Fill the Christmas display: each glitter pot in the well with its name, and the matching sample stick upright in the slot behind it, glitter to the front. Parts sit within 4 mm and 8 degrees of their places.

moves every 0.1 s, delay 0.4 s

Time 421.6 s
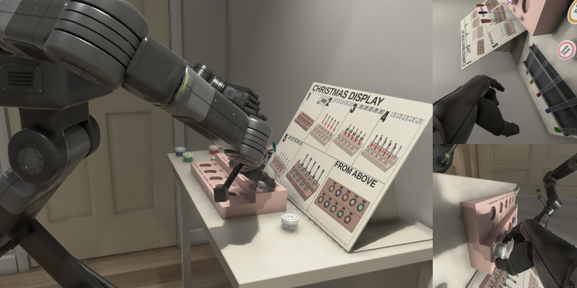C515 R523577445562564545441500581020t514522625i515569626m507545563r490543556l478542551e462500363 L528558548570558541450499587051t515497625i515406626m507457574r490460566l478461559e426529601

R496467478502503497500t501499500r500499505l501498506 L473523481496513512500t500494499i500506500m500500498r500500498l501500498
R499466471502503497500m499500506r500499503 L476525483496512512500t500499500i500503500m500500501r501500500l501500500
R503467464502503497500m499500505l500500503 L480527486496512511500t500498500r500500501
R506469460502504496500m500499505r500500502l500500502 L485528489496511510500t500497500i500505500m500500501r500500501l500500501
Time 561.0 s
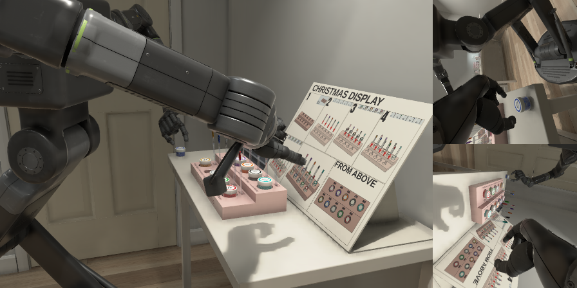C515 R528549403577550540454499589025t515519625i515574626m506544574r490541566l479539560e438490345 L465580548547576456569500572028t515483624i515424625m507457574r490460566l479461560e422480609

L501508499500500499500
L501511500
L500511500
L500508500t500495500i500505500r500500499l500500499
L500505499t500499500i500501500r499500500l500501500
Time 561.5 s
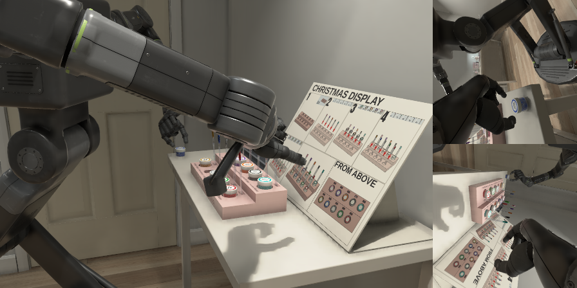C515 R528549403577550540454499589025t515519625i515574626m506544574r490541566l479539560e438490345 L465582548547577456569500572028t515483624i515424625m507457574r490460566l479461560e423482610

L500502499t500495500i500504500r500500499l500500499
Lt500501500i500499500r500500501l500501500
hold
Lt500497500i500504500
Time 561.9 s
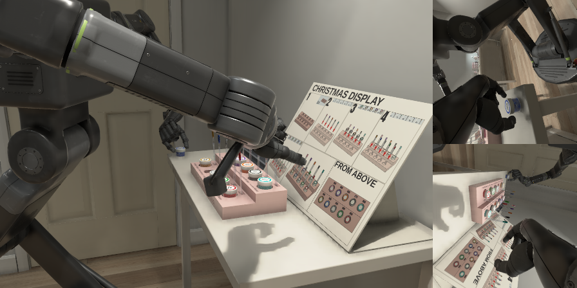C515 R528549403577550540454499589025t515519625i515574626m506544574r490541566l479539560e438490345 L465586549547576456569500572027t515482624i515424625m507457574r490460566l479461560e424485610

hold
Ll500499500
Lt500496500i500505500
Lt499500500
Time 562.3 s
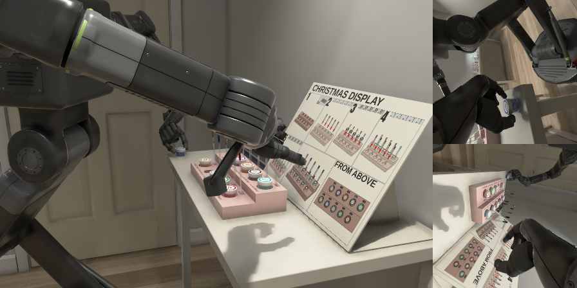C515 R528549403577550540454499589025t515519625i515574626m506544574r490541566l479539560e438490345 L465587548547576456569500572024t515481624i515426625m507457574r490460566l479462559e425486610

Lt500497499i500504499r500500499
Lt500491498i501508497m500500497r500500497l501500498
Lt501486497i501511497
L500497500m500500497r500500497l501500497
L500493500m500500497r500500497
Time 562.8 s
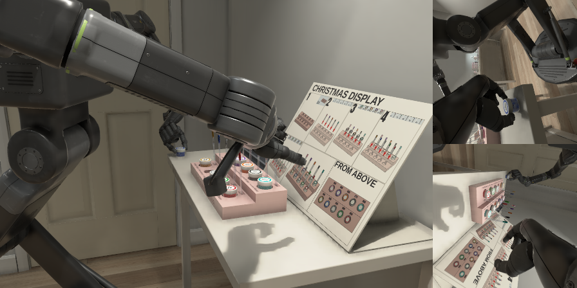C515 R528549403577550540454499589025t515519625i515574626m506544574r490541566l479539560e438490345 L465587548547576456569500572019t515478624i515431626m507457574r490460566l478461559e424485610

L502487497m500500497r500500497l501500498
L504481493t501489498i502512497m500500497r500500497l500500498
L510479485m500500497r500500497l500500498
L517479474
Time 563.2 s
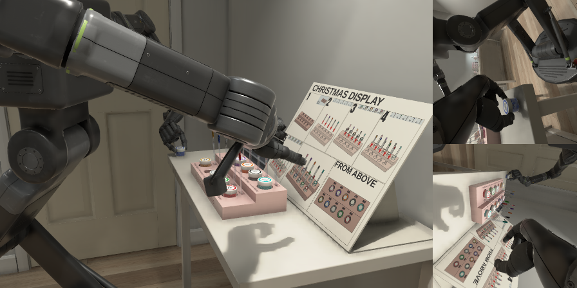C515 R528549403577550540454499589025t515519625i515574626m506544574r490541566l479539560e438490345 L465586549547576456569500572016t515475624i515432625m507457570r490460563l479461557e424485610

L522480463500498500500m500500497r500499497l500499498
L524481456500495500500
L523483451500493500500
L520486447500491500500m500499498r500499498l500499498
